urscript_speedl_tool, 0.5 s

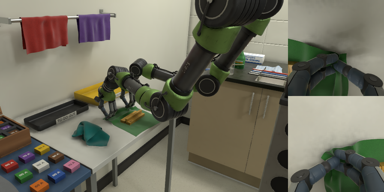R -76 532 1201, 0 100 0, 80 0 -61, 0, tips 0 -2 140, 12 5 144, -12 1 143. L -166 531 1066, 0 100 0, -83 0 55, 0, tips 0 4 141, 12 -5 143, -12 -6 144. Base. Camera 549, 1 37 93, 100 -2 0

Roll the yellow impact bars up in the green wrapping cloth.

speedl(in_tool([0.000, -0.010, -0.001, 0.00, 0.00, 0.00]), a=5) # right
rq_move(255) # right
set_thumb([0.000, -0.031, 0.023]) # right
set_index([0.000, 0.027, 0.017]) # right
set_middle([0.000, 0.028, 0.015]) # right
speedl(in_tool([0.000, 0.012, 0.001, 0.00, 0.00, 0.00]), a=5) # left
rq_move(255) # left
set_thumb([0.000, 0.016, 0.012]) # left
set_index([0.000, -0.013, 0.008]) # left
set_middle([0.000, -0.012, 0.009]) # left
set_base([0.000, 0.000, 0.000])
